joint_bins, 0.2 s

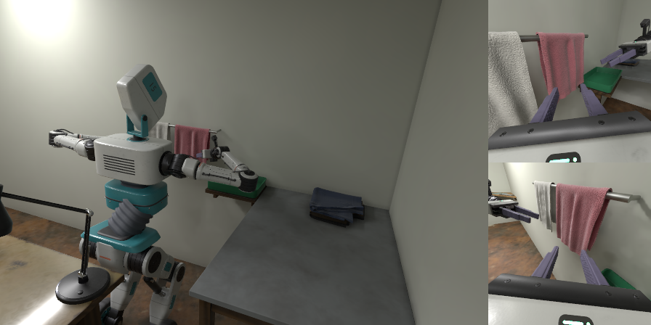R joints 48 79 -43 131 -88 30 0, 473 -142 200, 58 73 -36, 77 -64 -6, 56. L joints 101 85 -110 132 -66 5 -26, 473 145 197, 63 -76 -19, -76 -65 7, 56. Torso joints 240. Base. Camera -1054 -901 751, 90 29 -32, 33 -94 6

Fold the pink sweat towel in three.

124 123 125 123 124 124 123 111 82 124 167 122 155 125 92 111 128 128 128 128
